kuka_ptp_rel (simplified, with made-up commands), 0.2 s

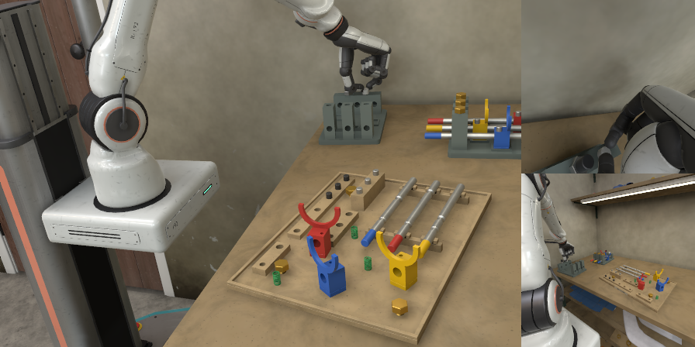R joints -51 20 103 -25 23 17, 486 515 73, 5 0 -100, 73 68 3, 2, tips 24 49 155, 26 81 158, 9 64 89, -15 61 80, -31 60 73. Torso joints 429. Base. Camera 766 -903 541, -36 83 -42, 93 34 -13

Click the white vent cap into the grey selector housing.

PTP_REL {A1 0.02, A2 -0.23, A3 -0.03, A4 0.18, A5 0.26, A6 -0.34}
GRIP(0.1)
